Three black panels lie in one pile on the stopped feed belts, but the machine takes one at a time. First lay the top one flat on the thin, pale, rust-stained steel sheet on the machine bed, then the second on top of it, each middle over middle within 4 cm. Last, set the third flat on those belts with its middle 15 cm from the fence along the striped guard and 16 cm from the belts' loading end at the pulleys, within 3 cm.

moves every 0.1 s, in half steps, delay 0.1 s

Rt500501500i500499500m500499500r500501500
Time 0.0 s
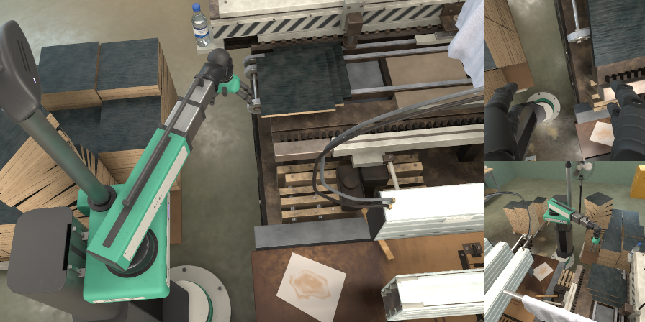C563 R468857493507600506599494488126t518426647i518574647m482574647r482426647e453796466

R497500492496496499500t500509500i500491500m500491500r500509500
R493500481488488502500t500512500i500488500m500488500r500512500
R488500485488478502500t500511500i500489500m500489500r500511500
R485500501494470500500t500507499i500490499m500490499r500510499
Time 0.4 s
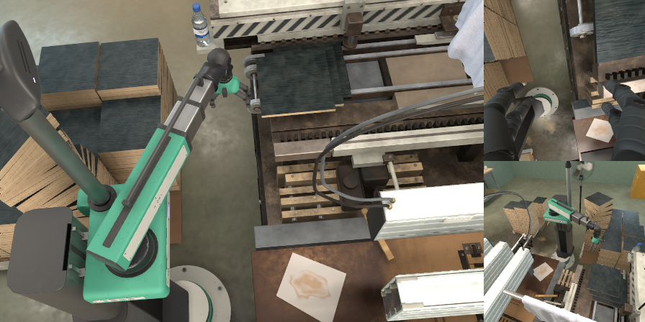C563 R467857490506600500600494497108t518438647i518562647m482562647r482438647e453796467

R483502510498464501500t500506500i500489500m500489500r500511500
R481502513501464502500t500505500i500489500m500489500r500511500
R483500512501464502500t500506500i500488500m500488500r500512500
R483500510499464503500t500507500i500489500m500489500r500511500
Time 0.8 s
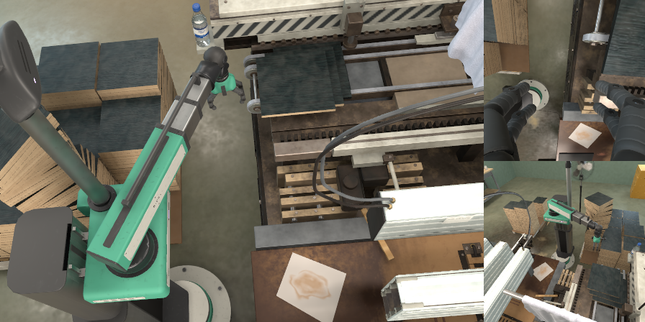C563 R463857493505600501597495525087t518445647i518549647m482549647r482451647e450796469

R480500509499464504500t500508500i500489500m500489500r500511500
R478500510499464504500t500509500i500488500m500488500r500512500
R480500509499464503500t500509500i500488500m500488500r500512500
R479500507499464503500t500509500i500488500m500488500r500512500
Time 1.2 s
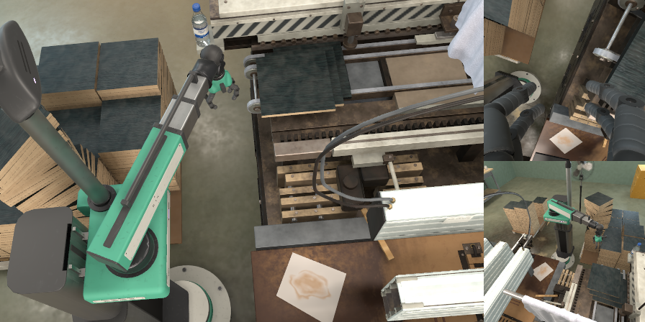C563 R458857495502600501586497551063t518456647i518535647m482535647r482465647e448796471

R480500505497464503500t500511500i500495500m500495500r500505500
R480500503497466503500t500512500i500495500m500495500r500505500
R478500504497466503500t500512500
R477500502497464503500t500507498i500485496m500485496r500515496
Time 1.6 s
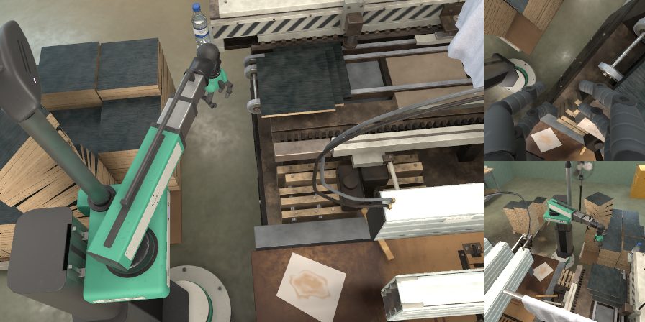C563 R453857496500600499569501573041t518470647i518527647m482527647r482473647e445796472

R479500501495464504500t500503500i500499500m500499500r500501500
R481498500495466504500t500501500
R482498498495466504500
R482500496495464504500
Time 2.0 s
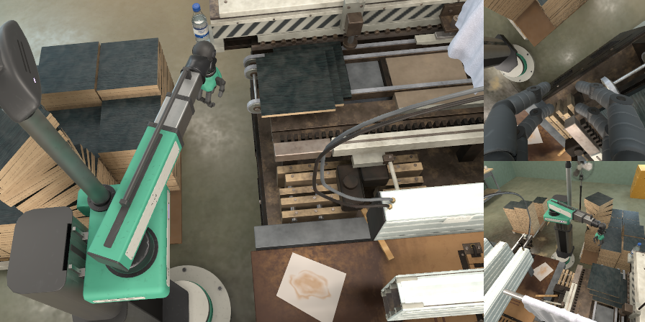C563 R449857496498600496546505589036t518474646i518525647m482525647r482475647e442796474

R483500495492464503500
R486500496492464503500
R488498496492466503500
R489498493492466501500
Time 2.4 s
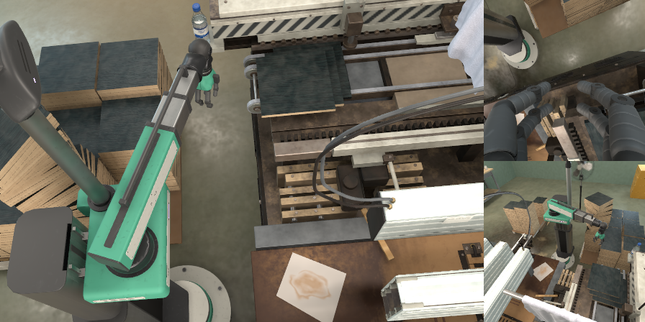C563 R445857494498599489520511597036t518474646i518526647m482526647r482474647e439796477

R491498493492466501500
R491498493492466501500
R494496494491464499500
R498496494491464499500
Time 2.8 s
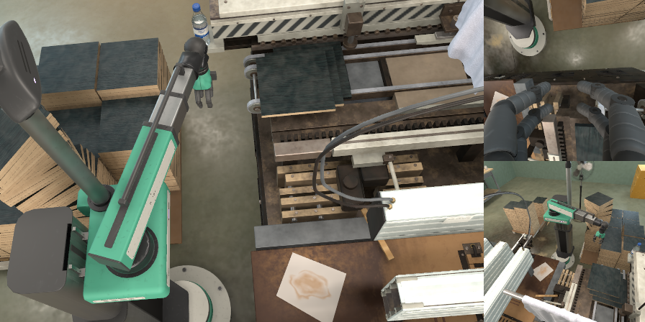C563 R444856493502599483493517598036t518474646i518526647m482526647r482474647e436796479

R501496496489466500500
R502496495489466498500
R503496497490466495500
R506494498490466495500
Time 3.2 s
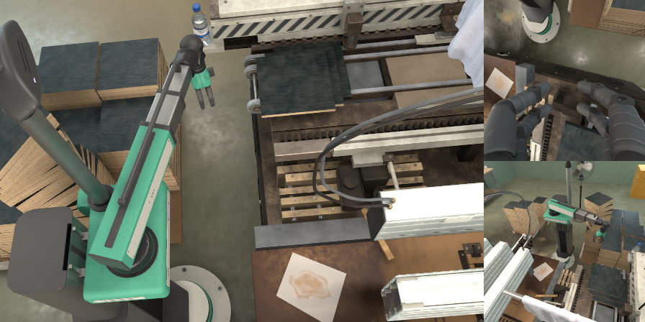C563 R444855491509597477467525591036t518474646i518526647m482526647r482474647e433796481

R508494499488466496500
R511492500487468494500
R512492504488468491500
R515490505488466491500
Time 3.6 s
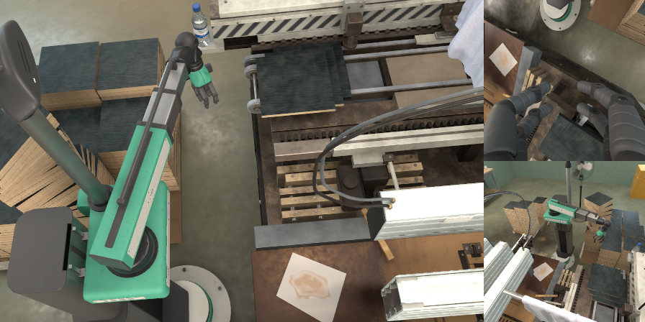C563 R447853492520594472447535577036t518474646i518526647m482526647r482474647e429796485

R515490507488466491500
R519488510490468491500
R520486514490468489500
R519484519489468487500
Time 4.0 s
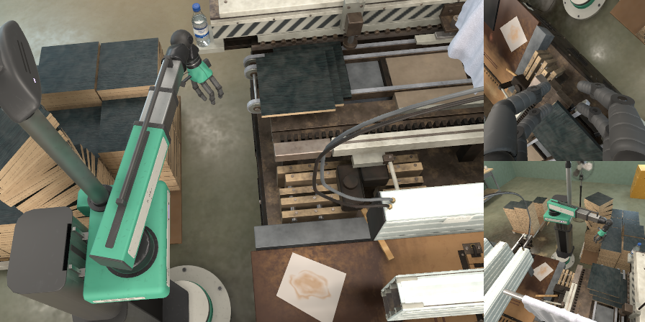C563 R451851494534589471432545558036t518474646i518526647m482526647r482474647e426796487

R521482522490468484500
R522480526492468484500
R521478529492470484500
R520476533491470482500
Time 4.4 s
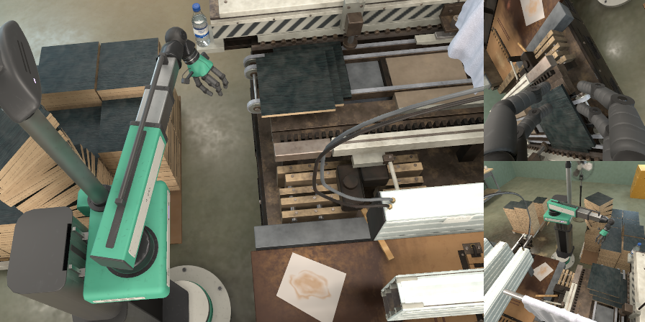C563 R456847499549583474427555539036t518474646i518526647m482526647r482474647e422796489

R520474538493470479500
R520472539493472479500
R517468543494472477500
R517464547495474474500
